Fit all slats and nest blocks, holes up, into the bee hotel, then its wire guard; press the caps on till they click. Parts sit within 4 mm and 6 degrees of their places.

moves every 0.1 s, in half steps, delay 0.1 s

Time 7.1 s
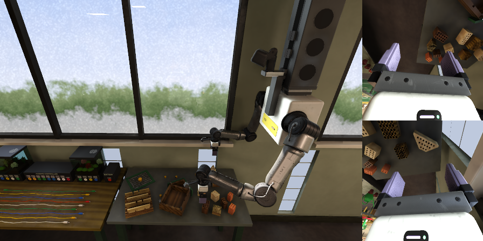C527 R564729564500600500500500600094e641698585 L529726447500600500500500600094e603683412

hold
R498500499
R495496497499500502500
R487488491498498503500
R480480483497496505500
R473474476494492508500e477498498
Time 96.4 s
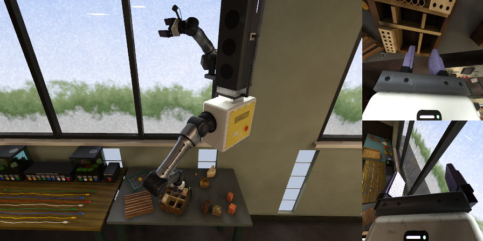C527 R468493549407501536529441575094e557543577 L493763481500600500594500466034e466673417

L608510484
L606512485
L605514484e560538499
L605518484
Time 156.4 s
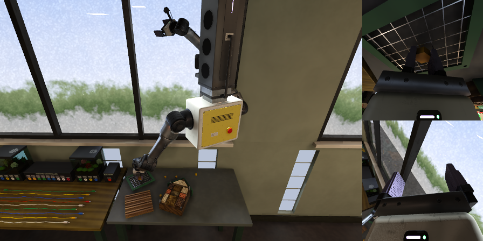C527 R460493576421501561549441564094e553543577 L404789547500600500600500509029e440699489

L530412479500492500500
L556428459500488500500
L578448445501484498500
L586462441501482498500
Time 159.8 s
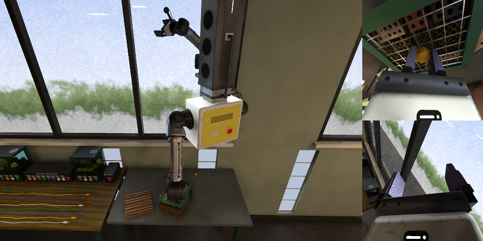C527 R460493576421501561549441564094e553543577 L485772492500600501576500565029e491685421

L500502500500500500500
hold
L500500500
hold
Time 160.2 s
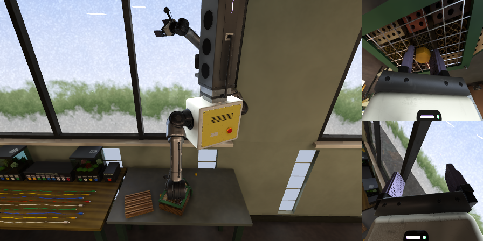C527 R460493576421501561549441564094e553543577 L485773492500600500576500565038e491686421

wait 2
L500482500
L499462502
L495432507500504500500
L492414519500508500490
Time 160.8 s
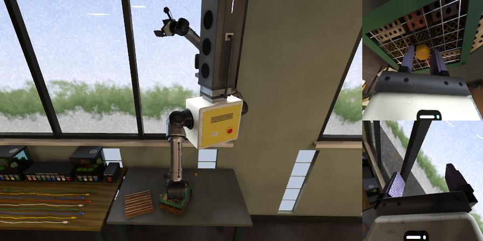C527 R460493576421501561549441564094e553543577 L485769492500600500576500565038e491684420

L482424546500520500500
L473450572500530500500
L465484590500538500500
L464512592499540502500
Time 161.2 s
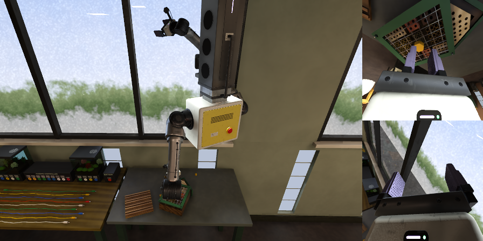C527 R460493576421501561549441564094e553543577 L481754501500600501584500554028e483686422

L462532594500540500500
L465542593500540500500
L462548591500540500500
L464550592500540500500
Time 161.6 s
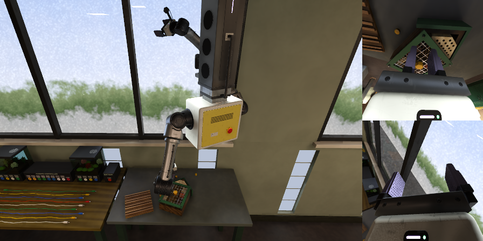C527 R460493576421501561549441564094e553543577 L473760520500600500596500528028e471698440

L464552592500538500500
L465554593500538500500
L465556590500538500500
L466558586500538500500
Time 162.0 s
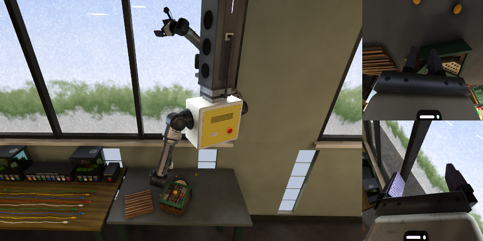C527 R460493576421501561549441564094e553543577 L465771539500600500600500499028e461704461

L472560571500532500500
L479556554501524498500
L489546529501512498500
L495532511
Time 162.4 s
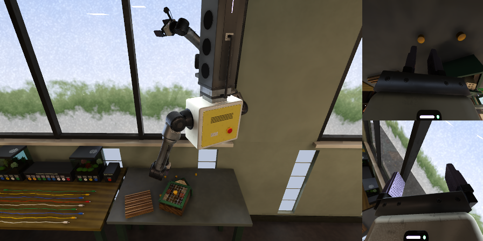C527 R460493576421501561549441564094e553543577 L459783555500600500597500476028e457706479

L502516501
hold
L500500500
hold
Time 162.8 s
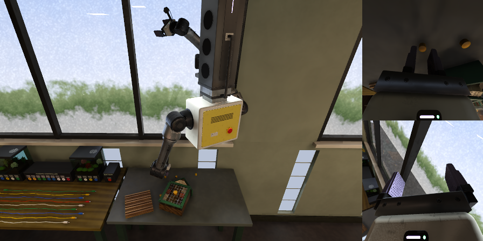C527 R460493576421501561549441564094e553543577 L459788556500600500597500475028e458707482

L500502500
L500516500
L500530500
L500534500
L500528500
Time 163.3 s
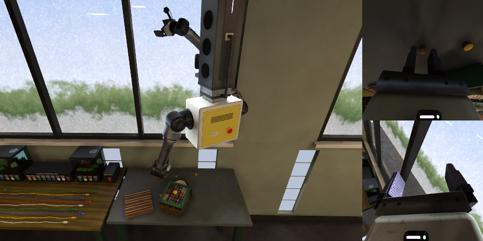C527 R460493576421501561549441564094e553543577 L459792556500600500597500475028e460708484

L501516498
hold
hold
L499500502500502500472
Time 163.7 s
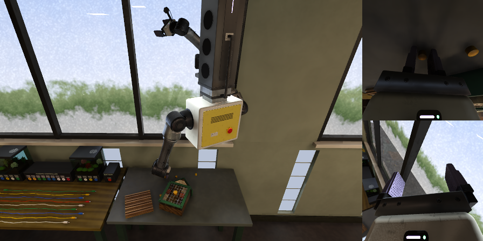C527 R460493576421501561549441564094e553543577 L459795556500600500597500475028e460708485

hold
hold
hold
hold
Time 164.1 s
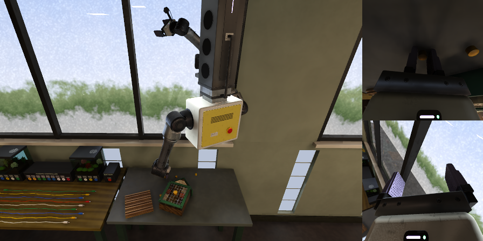C527 R460493576421501561549441564094e553543577 L459795556500600500597500474020e460708485

hold
L500498500
L500484500
L500466500
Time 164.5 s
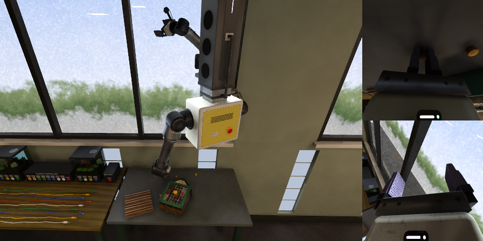C527 R460493576421501561549441564094e553543577 L459794556500600500597500474017e460708485

L500438497
L504416491
L513412465
L525424437
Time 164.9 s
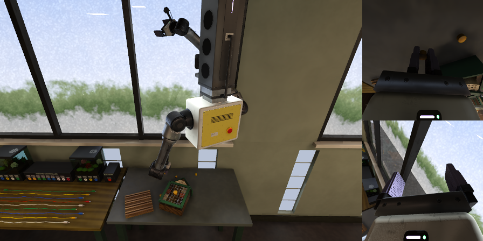C527 R460493576421501561549441564094e553543577 L459780555500600500597500474017e457706479

L533438416
L537448411
L538456406
L539466405
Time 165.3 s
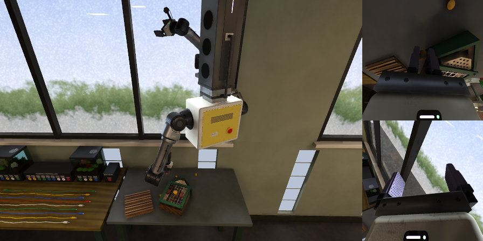C527 R460493576421501561549441564094e553543577 L466767538500600500597500474017e454702462

L534486414
L527504431
L516518460
L506522485
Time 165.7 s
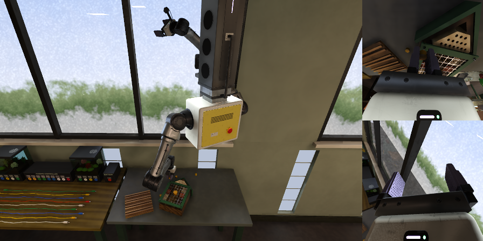C527 R460493576421501561549441564094e553543577 L473765522500600500597500474017e455696446

L501516498
hold
hold
hold
L500508500
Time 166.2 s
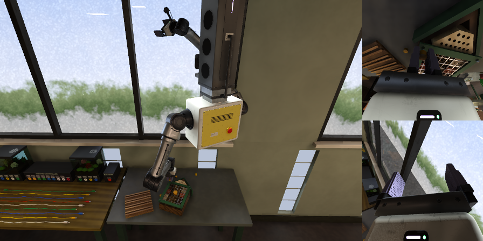C527 R460493576421501561549441564094e553543577 L473768521500600500597500474017e456696445

L500518500
L500520500
L500518500
L500518500
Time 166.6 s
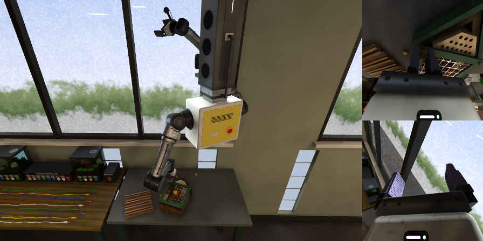C527 R460493576421501561549441564094e553543577 L473771521500600500597500474017e457696446

L500520500
L500522500
L500526500
L501524498
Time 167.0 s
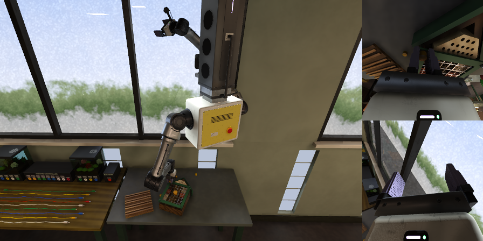C527 R460493576421501561549441564094e554543578 L473773521501600500596499474017e457697447

hold
hold
L500508500
L500498500
hold
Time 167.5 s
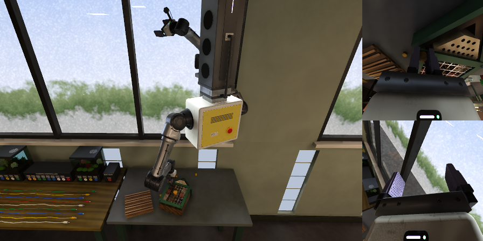C527 R460493576421501561549441564094e554543578 L473773521500600500596500474017e457697447

L500496500
hold
hold
L500496500500498500511
hold
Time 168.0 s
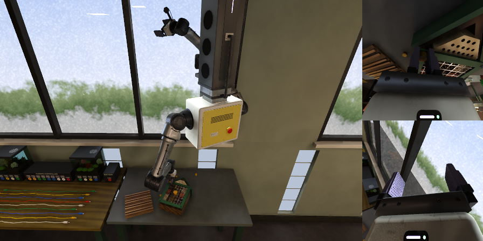C527 R460493576421501561549441564094e553543577 L473773521500600500597500474017e457697447

hold
hold
hold
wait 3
L500484500499502502500
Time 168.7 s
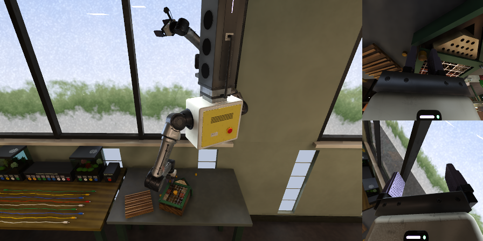C527 R460493576421501561549441564094e553543577 L473773521500600500597500475028e457697447

L502466504499504502500
L506450522500512500500
L513448544500520500500
L518474567500530500500
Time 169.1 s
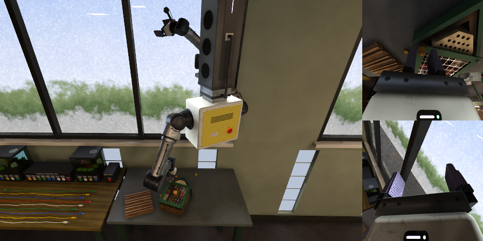C527 R460493576421501561549441564094e553543577 L474767523500600500596500471028e456697447

L523510578500536500500
L525538582500538500500
L525552582500538500500
L525562582500538500500
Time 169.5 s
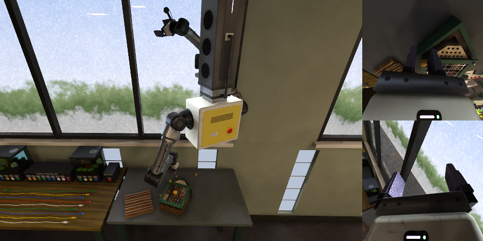C527 R460493576421501561549441564094e553543577 L479768540499600500584500446028e456704467

L523566578500536500500
L519566563501530498500
L513560544501522498500
L506548522500512500500
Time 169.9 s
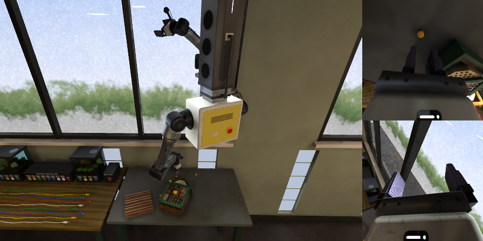C527 R460493576421501561549441564094e553543577 L483780554500600500570500428028e459707481

L503534510
L500516500
hold
hold
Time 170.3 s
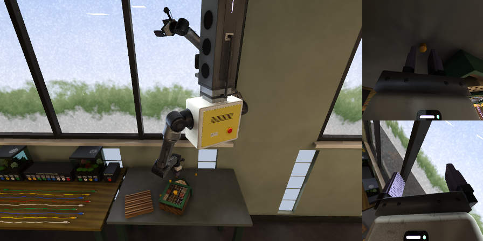C527 R460493576421501561549441564094e553543577 L484788557500600500566500425028e461708486

hold
L500516500
L500532500
L501536498
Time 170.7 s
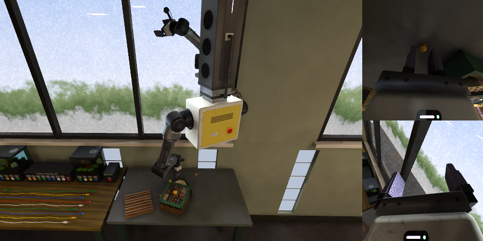C527 R460493576421501561549441564094e553543577 L483789557500600500566500425028e462708486

L501528498
L500516500
hold
hold
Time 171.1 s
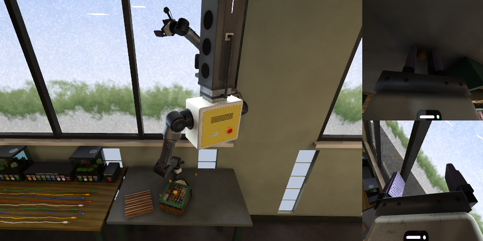C527 R460493576421501561549441564094e553543577 L484795557500600500566500425028e464709488

L498500499500500500472
hold
L500500500
hold
hold
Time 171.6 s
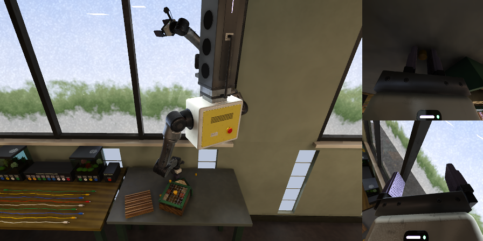C527 R460493576421501561549441564094e553543577 L483795557500600500566500425021e464709488

hold
L500498500
L500486500
L500468500
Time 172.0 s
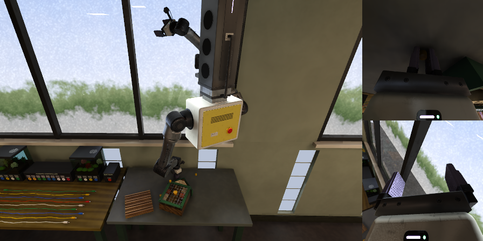C527 R460493576421501561549441564094e553543577 L484795557500600500566500425017e464709488

L501440498
L506418492
L514410473
L524414456
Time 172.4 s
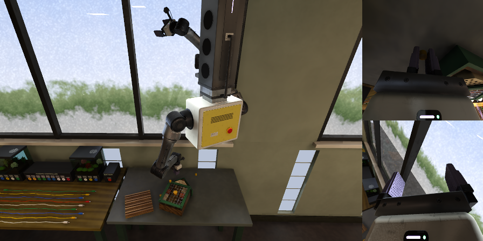C527 R460493576421501561549441564094e553543577 L484781556500600500566500425017e460708484

L537430435e498492434
L543446423
L550462413
L551472408
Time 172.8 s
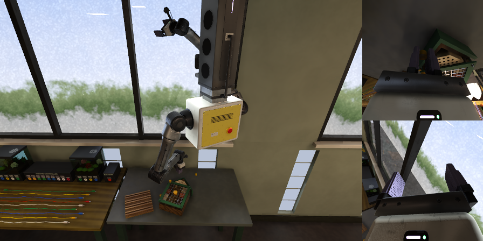C527 R460493576421501561549441564094e554543577 L492767542500600500566500425017e458706471

L552480407
L552486407
L552490410
L551496411
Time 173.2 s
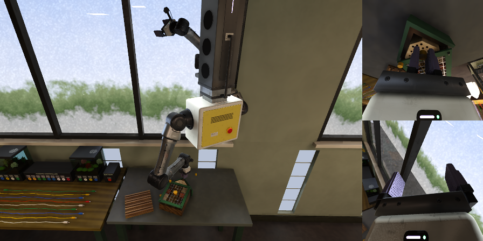C527 R460493576421501561549441564094e553543577 L503763523500600500566500425017e461702456

L543510423
L533522440
L520526465
L507524487
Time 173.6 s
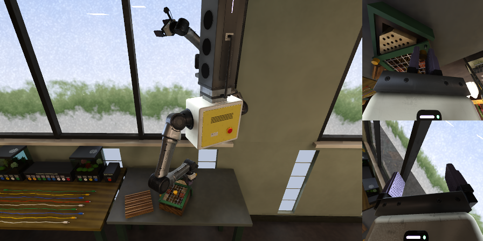C527 R460493576421501561549441564094e553543577 L511765508500600500566500425017e464699445

L500514500
hold
L500500500
hold
L500502500
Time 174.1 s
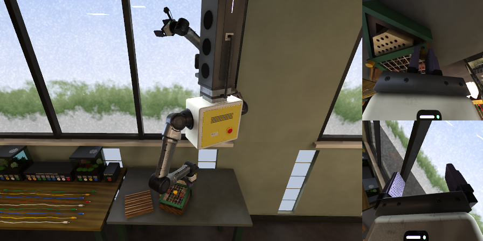C527 R460493576421501561549441564094e553543577 L512768507500600500566500425017e465699445

L500510500
L500516500
L500520500
L500518500
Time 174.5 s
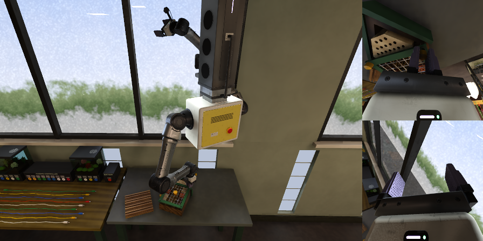C527 R460493576421501561549441564094e553543577 L512770507500600500566500425017e465699445

L500518500
L500518500
L500522500
L500526500
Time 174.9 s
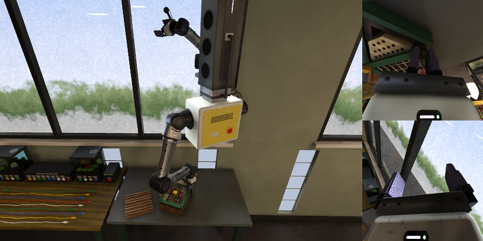C527 R460493576421501561549441564094e553543578 L512773507500600500566500425018e466699446

L498522499
hold
hold
L498508499
L498500499
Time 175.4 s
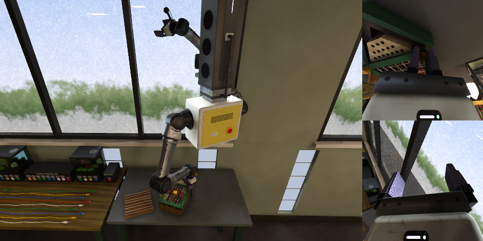C527 R460493576421501561549441564094e554543578 L512773507500600500566500425017e466700446

L498498499
hold
hold
hold
L500500500500500500511
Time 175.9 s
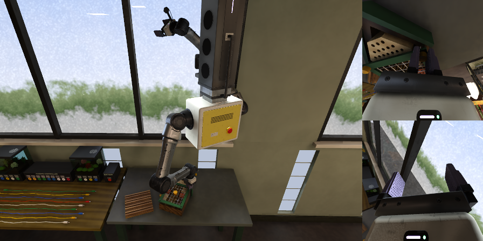C527 R460493576421501561549441564094e553543577 L512773507500600500566500425017e466699446

hold
hold
hold
hold
hold
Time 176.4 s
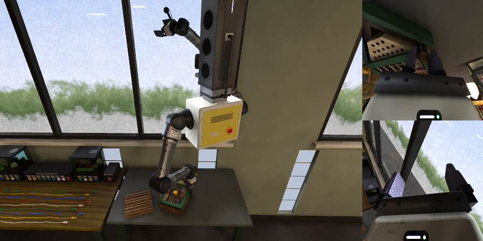C527 R460493576421501561549441564094e553543577 L512773507500600500566500425028e466699446

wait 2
L500486500
L500468503
L506452516500506500500
L512446538500514500500
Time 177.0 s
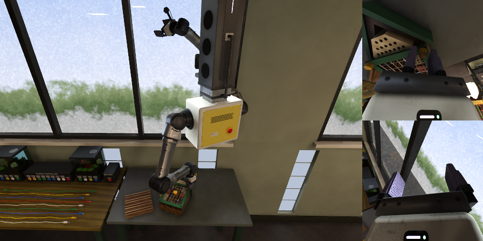C527 R460493576421501561549441564094e553543577 L512769508500600500566500425028e465699445

L522466570500524500500
L528494589500532500500
L529516600500536500500
L527528596500534500500
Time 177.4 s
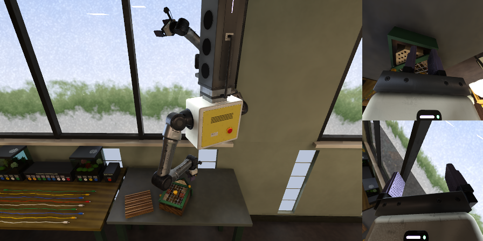C527 R460493576421501561549441564094e553543577 L516763523500600500550500414028e467704456

L529534594500534500500
L530536593500534500500
L528538591500534500500
L526540590500532500500
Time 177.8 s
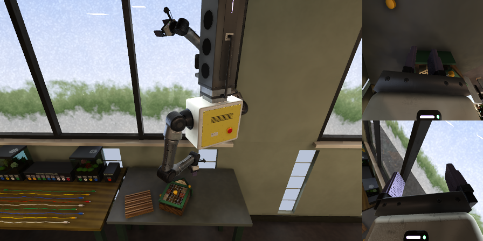C527 R460493576421501561549441564094e553543577 L522771543499600500527500404028e472710477

L526544587500532500500
L525548582501530498500
L519548566501524498500
L513546547500516500500
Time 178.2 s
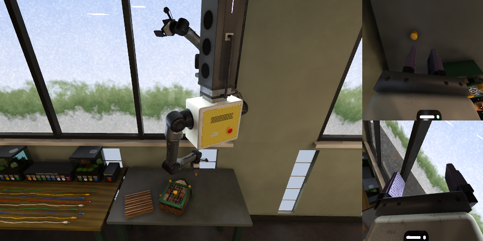C527 R460493576421501561549441564094e553543577 L527781561500600500505500400028e478711497

L507538525500508500500
L503526510
L498514499
hold
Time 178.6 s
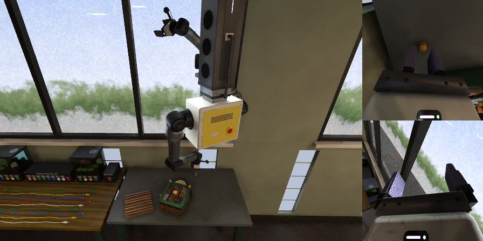C527 R460493576421501561549441564094e553543577 L529788565500600500500500400028e483710505

hold
hold
L501516498
L501530498500502500500
L501534498
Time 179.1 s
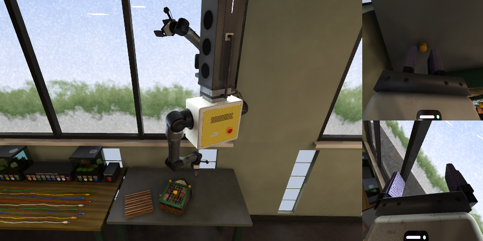C527 R460493576421501561549441564094e553543577 L528790565500600500500500400028e484710506

L500526500
L500516500
hold
hold
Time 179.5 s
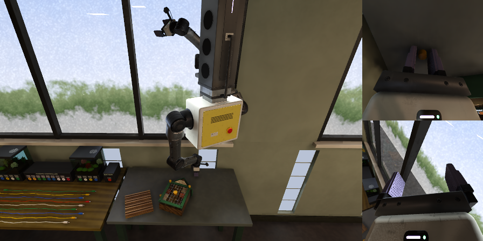C527 R460493576421501561549441564094e553543577 L529795565500600500499500400028e485710507

L500500500500500500472
hold
hold
hold
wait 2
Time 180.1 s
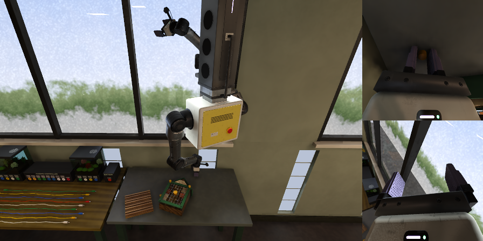C527 R460493576421501561549441564094e553543577 L529795565500600500499500400021e486710507

hold
hold
L500496500
L500484500
L500464500
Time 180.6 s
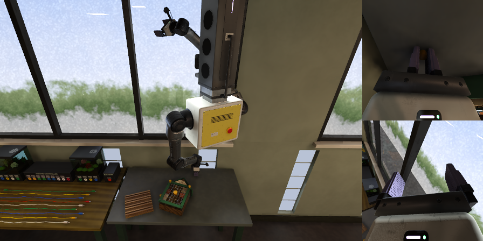C527 R460493576421501561549441564094e553543577 L529795565500600500499500400017e485710507

L497434498
L491412491
L472414467
L453430442
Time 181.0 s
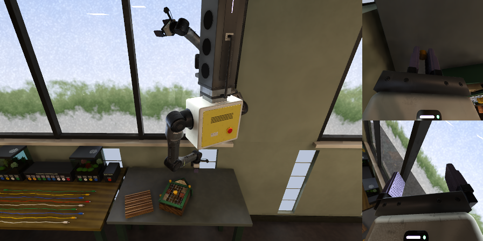C527 R460493576421501561549441564094e554543577 L528782564500600500499500400017e480710503

L438452421
L432466417
L430476413
L428482412
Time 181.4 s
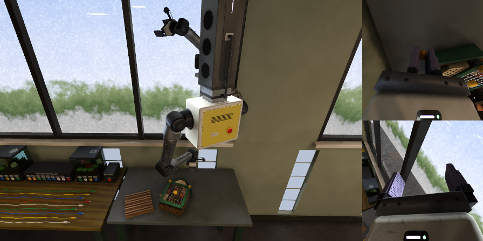C527 R460493576421501561549441564094e554543578 L517770550500600500499500400017e465709489

L428486412
L428488412
L426490410
L428490412
